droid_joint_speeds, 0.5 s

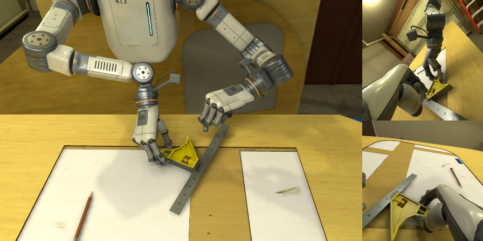R joints 82 6 -106 98 -146 73 -46, 454 118 37, 12 41 -90, 95 -30 -1, 23, tips 15 28 124, 22 67 125, 7 65 125, -10 43 56, -22 42 51. L joints 10 48 7 100 104 -75 -64, 427 224 108, 28 -38 -88, -30 84 -46, 0, tips 22 -44 81, 18 -46 124, 6 -43 74, -10 -40 66, -22 -39 60. Torso joints 622. Camera 945 215 599, -74 -8 -67, -6 100 -5

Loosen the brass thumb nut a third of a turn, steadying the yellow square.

[0.00, 0.00, 0.00, 0.00, 0.00, 0.00, 0.00, 0.91, 0.000, 0.000, 0.000, 0.000, 0.000, 0.000, 0.000, 0.000, 0.000, 0.000, 0.000, 0.000, 0.000, 0.000, 0.000, 0.03, 0.03, -0.01, -0.03, 0.03, -0.08, -0.04, 1.00, 0.000, 0.000, 0.000, 0.000, -0.004, 0.002, 0.000, 0.000, 0.000, 0.000, 0.000, 0.000, 0.000, 0.000, 0.000, 0.000]
